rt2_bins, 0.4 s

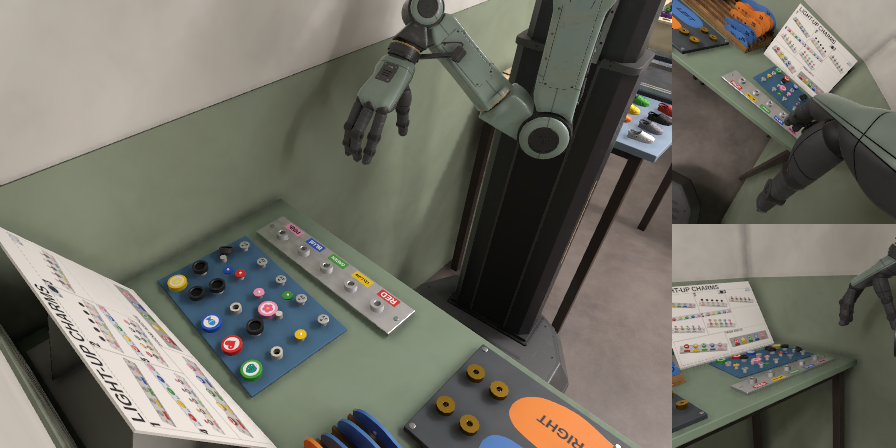R 284 -218 989, 0 0 -100, 100 0 0, 115, tips 19 -13 148, 27 125 149, 5 126 150, -16 126 145. Camera 1038 282 1535, -58 -48 -65, -65 76 1

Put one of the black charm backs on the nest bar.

0 127 128 99 128 128 128 0 128 128 128 128 128 128 128 128 128 128 128 128
